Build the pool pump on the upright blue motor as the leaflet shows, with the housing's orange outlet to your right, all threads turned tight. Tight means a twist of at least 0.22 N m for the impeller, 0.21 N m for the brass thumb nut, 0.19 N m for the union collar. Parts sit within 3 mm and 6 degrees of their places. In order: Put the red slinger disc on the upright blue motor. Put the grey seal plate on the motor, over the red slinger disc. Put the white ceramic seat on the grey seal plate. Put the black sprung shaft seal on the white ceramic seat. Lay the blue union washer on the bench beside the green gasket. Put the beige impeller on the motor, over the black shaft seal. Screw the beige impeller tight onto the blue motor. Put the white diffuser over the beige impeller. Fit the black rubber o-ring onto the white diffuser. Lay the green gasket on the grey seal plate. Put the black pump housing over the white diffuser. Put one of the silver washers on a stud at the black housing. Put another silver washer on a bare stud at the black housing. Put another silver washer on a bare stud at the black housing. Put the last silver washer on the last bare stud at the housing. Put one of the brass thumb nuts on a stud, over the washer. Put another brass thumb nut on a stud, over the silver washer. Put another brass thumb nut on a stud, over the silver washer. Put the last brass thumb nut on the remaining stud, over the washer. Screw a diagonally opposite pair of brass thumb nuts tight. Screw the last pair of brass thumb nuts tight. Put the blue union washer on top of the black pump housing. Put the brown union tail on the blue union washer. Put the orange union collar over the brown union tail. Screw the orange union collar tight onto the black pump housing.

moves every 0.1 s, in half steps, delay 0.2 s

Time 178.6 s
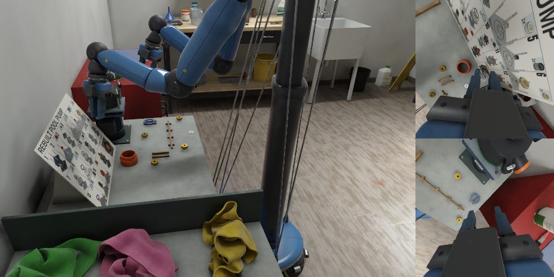C530 R429619597469595500412471538045e516603594 L394629522490597479410500544022e471588507

L449452589500514500500
L452458583500514500500
L465476562502510502500
L478492537502508502500
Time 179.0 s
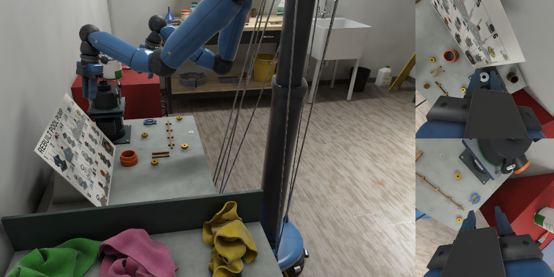C530 R429619597469595500412471538045e516603594 L382619542487597479416500554022e458573519

L489500519
L495500510
L496500506
L498500504500500500500
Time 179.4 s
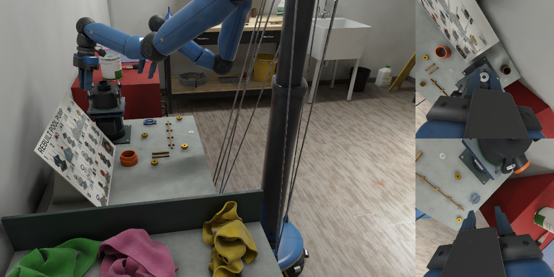C530 R429619597469595500412471538045e516603594 L378617550486597480418500558022e455567523

L498500502
L498500502
hold
hold
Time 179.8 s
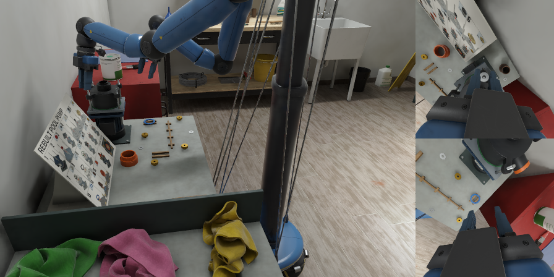C530 R429619597469595500412471538045e516603594 L377617551486597480418500558022e455566523

hold
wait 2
L504500504
L506500508
L506500508
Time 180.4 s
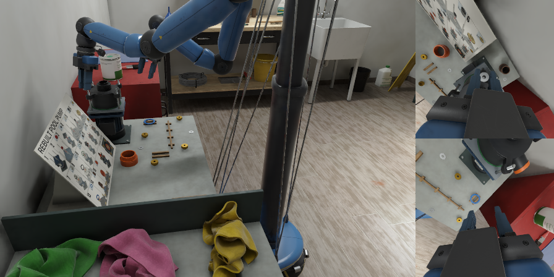C530 R429619597469595500412471538045e516603594 L377617551486597480418500558022e455566524

hold
hold
hold
hold
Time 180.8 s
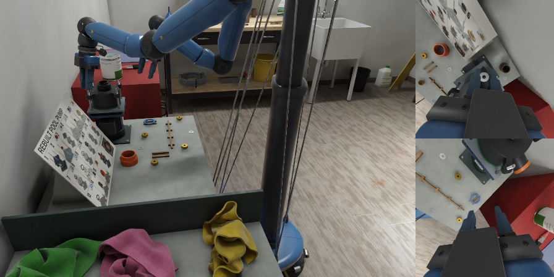C530 R429619597469595500412471538045e516603594 L378617552486597480418500558022e455566524

hold
L500498500
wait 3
L500508500
L500516500
L502512500
hold
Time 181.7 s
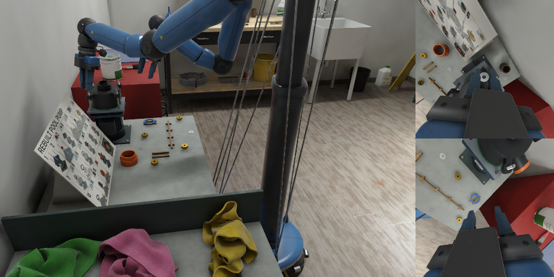C530 R429619597469595500412471538045e516603594 L378619552486597480418500558022e455566524

L500500500
hold
hold
L500508500
L500518500
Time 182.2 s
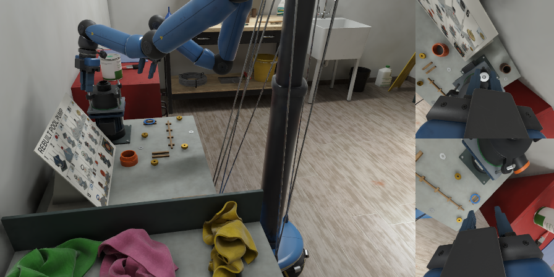C530 R429619597469595500412471538045e516603594 L378620552486597480418500558022e455566524

L500520500
L502516500
L502508500
L500502500
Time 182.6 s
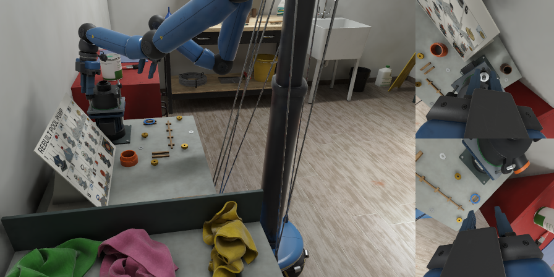C530 R429619597469595500412471538045e516603594 L378624552486597480418500558022e455566524

hold
hold
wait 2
L500502498
hold
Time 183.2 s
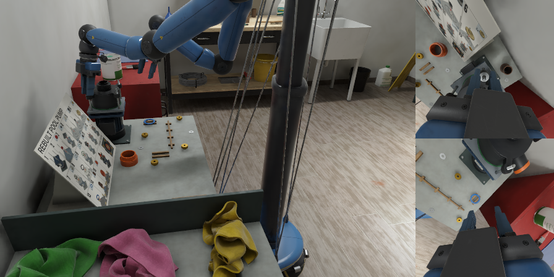C530 R429619597469595500412471538045e516603594 L378624552486597480418500558022e455566524

hold
R500500500500500500490 L500502500500500500510
hold
hold
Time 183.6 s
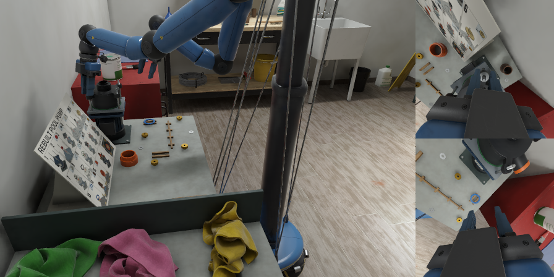C530 R429619597469595500412471538045e516603594 L378624552486597481418499558022e455566524

hold
L500498500
hold
R502498504 L500494500
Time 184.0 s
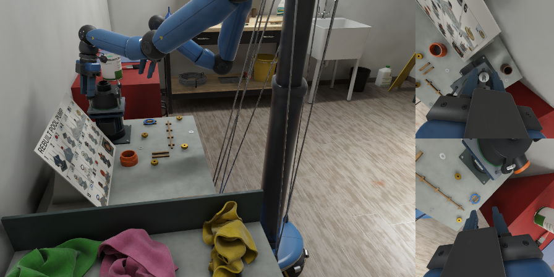C530 R429619597469595500412471538035e516603594 L378624552486597481418500558032e455566524

R513494527502504500500 L500470500
R525488559504506500500 L504446498504500498500
R537482586504508502500 L523448479506500498500
R543480604506512502500 L544466456508500498500
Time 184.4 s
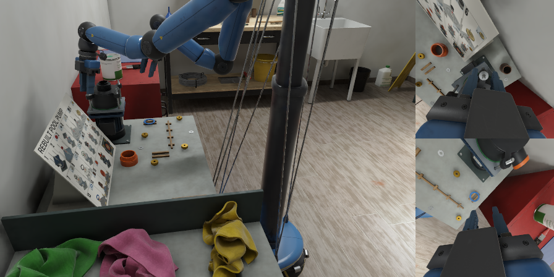C530 R433617606469595503413471541035e518604595 L378616552486598483418499558032e455567523

R548478612508512504500 L563502437510500497500
R548476616510512507500 L574534426510500495500
R548476618512512507500 L578550422510500495500
R548476618510512503500 L576552422510500495500
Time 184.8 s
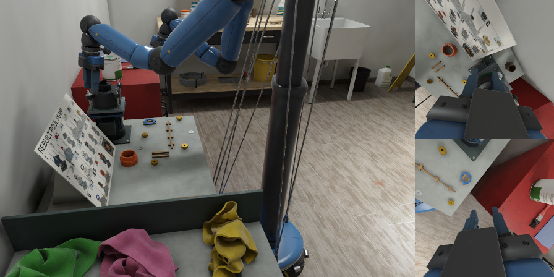C530 R442613628466594510418466546035e522604598 L390617540488599489418497558032e466583513

R550476618508514500500 L576552422508500496500
R550476618510514499500 L574550424508500496500
R548478620510512501500 L570548428508500498500
R548478620508512502500 L565544435508500498500
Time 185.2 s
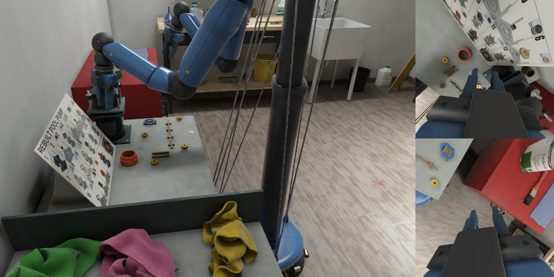C530 R453608653466592519423461551035e522604603 L407628523490599496419494558032e484597500

R550476618508512502500 L553534447506500498500
R550476618508512502500 L538524462504500498500
R546478614506512500500 L519512481502500498500
R541480604502510498500 L506504496
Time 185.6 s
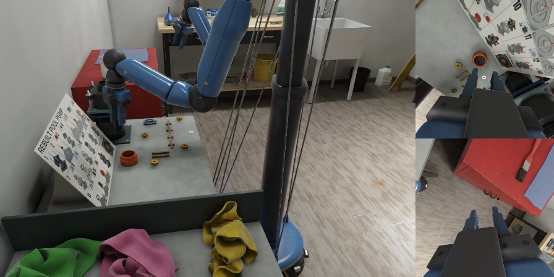C530 R464603679466590527429457555035e519602614 L419636511491600501419492557032e498602492

R534484584502508498500
R525486563504508500500
R514490533
hold
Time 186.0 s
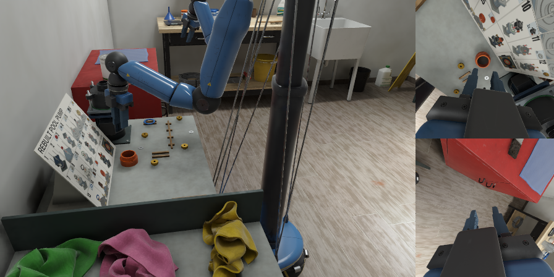C530 R471600698469590530432457559035e518598626 L420637511492600501418493557032e498602492

hold
hold
hold
hold
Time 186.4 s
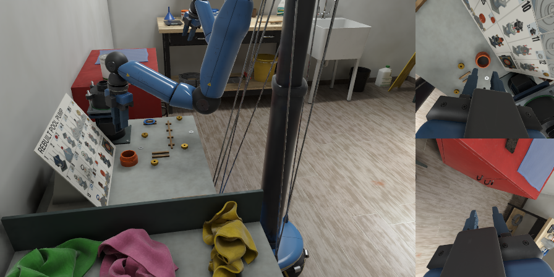C530 R472599699469590531432456559035e518597626 L420637510492600502418493557032e498602492

B500500502
B501499509
L500500498 B501498520
B502496530
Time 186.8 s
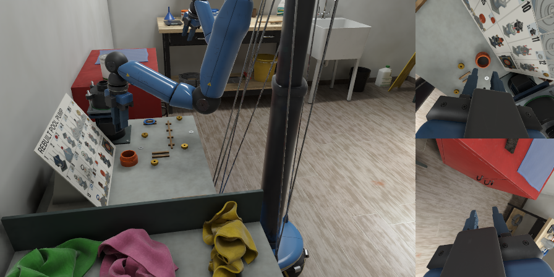C530 R470599698468590531432456559035e517598626 L420636509492600501418493557032e499602492

B502495539
B503495548
B503494556
B504493563
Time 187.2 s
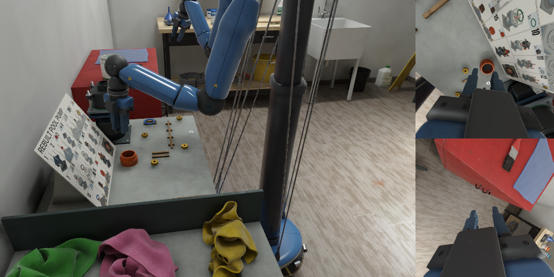C530 R451599690465590527425456550035e506598624 L423637497492600500412493547032e504602488

B504493568
B505493573
B505492576
B505491578
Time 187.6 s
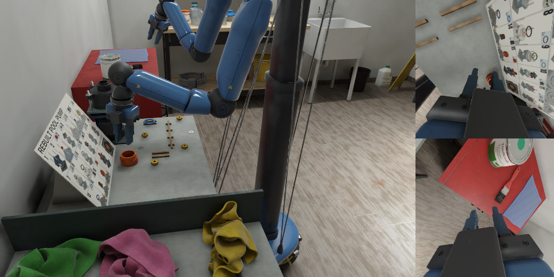C530 R420599670460590519417456534035e487598617 L433637475492600499404493527032e513602483

B505491578
B505492577
B504492575
B504493571
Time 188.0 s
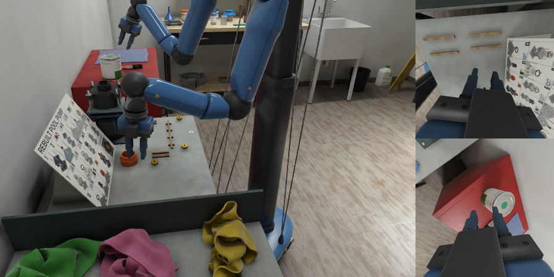C530 R389599640457590509411456513035e468597604 L449637454493600497400493504032e525602481

B504493566
B504494560
B503494552
B503495544
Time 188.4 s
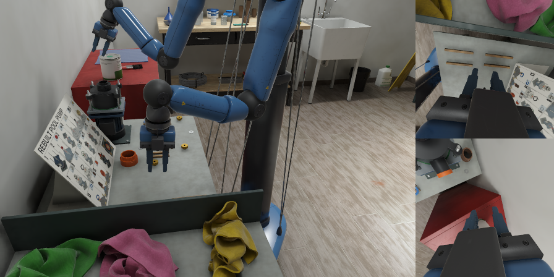C530 R370599609456590500410456494035e454597590 L467637438493600496402493483032e536602481

B502496535
B501497526
B501498515
hold
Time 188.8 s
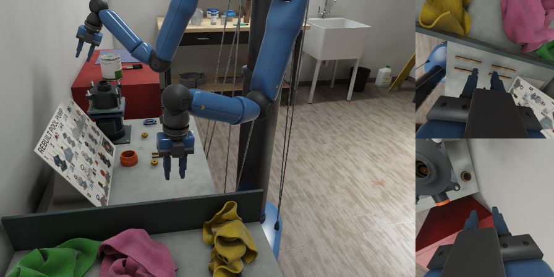C530 R362599589456590495412456484035e448597581 L479637432494600495404493471032e541602482

hold
hold
hold
hold
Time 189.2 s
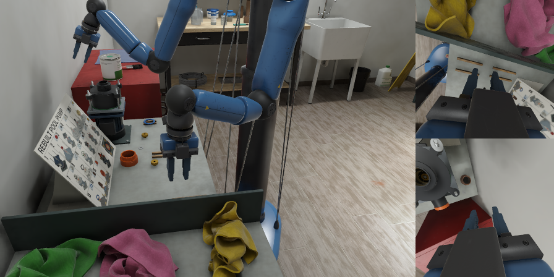C530 R362599589456590495412456483035e448598580 L479637432494600495405493471032e542602482

R498528500500500494500
R496560502497500488500
R496586502497500482500
R494602502497498478500
R492610502497498476500
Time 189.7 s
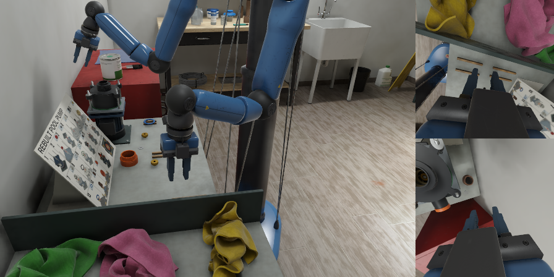C530 R362608589462592494409462484035e449598580 L479637432494600495405493471032e542602482

R492614504497500476500
R494616502497500476500
R496616502497498476500
R496614502497498478500
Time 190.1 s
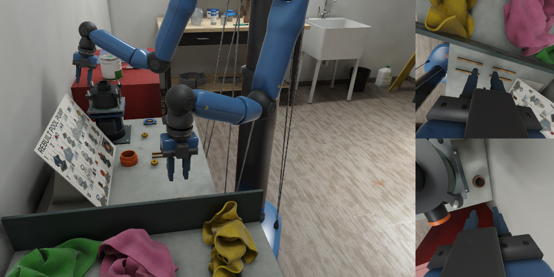C530 R360633590480598491404479484035e447597580 L479637432494600495405493471032e542602482

R496612502497500478500
R496606502499500482500
R496598502499498486500
R500578502
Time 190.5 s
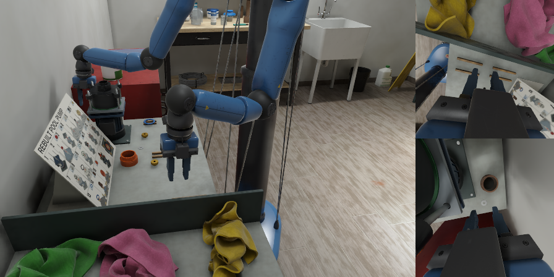C530 R359659590498599488401496483035e437592582 L479637432494600495405493471032e542602482

R500554502
R502530500
hold
hold
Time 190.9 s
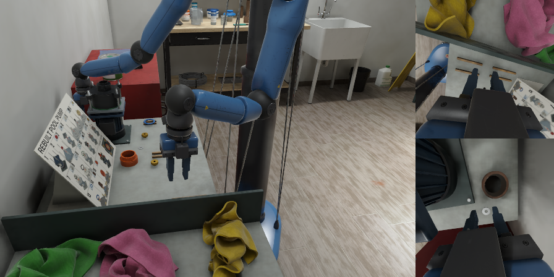C530 R359674590503599488402501482035e431587583 L479637432494600495405493471032e542602482

hold
hold
R498516502
R498532504
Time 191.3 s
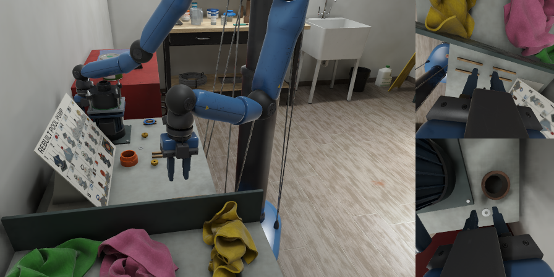C530 R359675590502599488402500482035e431588583 L479637432494600495405493471032e542602482

R498532504
R500526502
R500514500
hold
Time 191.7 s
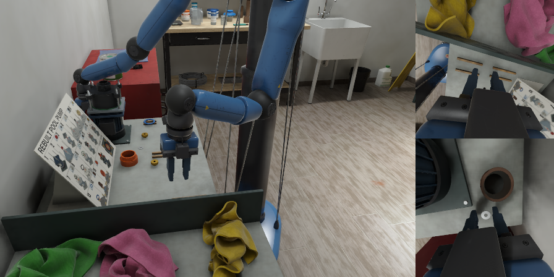C530 R359681591502599488402500482035e425583585 L479637432494600495405493471032e542602482

R500502500
hold
R500502500500502500484
hold
hold
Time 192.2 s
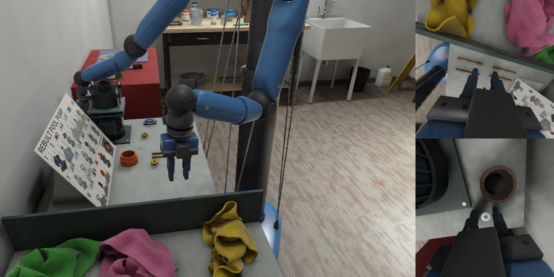C530 R359682591502599488401500483035e425583585 L479637432494600495405493471032e542602482

hold
hold
hold
hold
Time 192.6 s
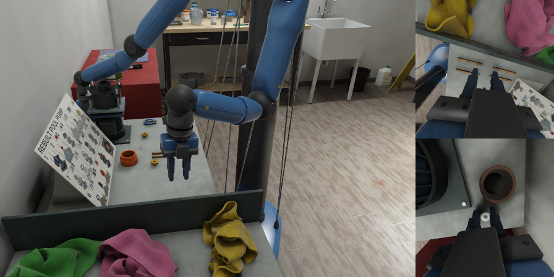C530 R359682591502599488401500483022e425583585 L479637432494600495405493471032e542602482

R500502500500500500496
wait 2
R500476500498500502500
R498448498498500504500
R500424496498500506500
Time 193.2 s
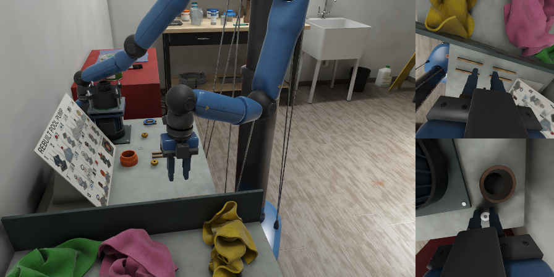C530 R358680591501599488401499483022e428585584 L479637432494600495405493471032e542602482

R502408492496500508500
R501396488496502508500
R499384482496502508500
R499380472497502510500
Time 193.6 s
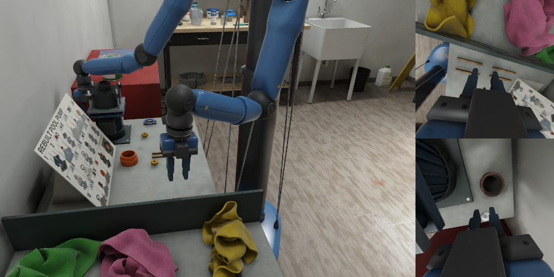C530 R358664590496599486402494484022e439593582 L479637432494600495405493471032e542602482

R500382462495502510500
R501386452495502510500
R503390438497500510500
R504400424497500510500
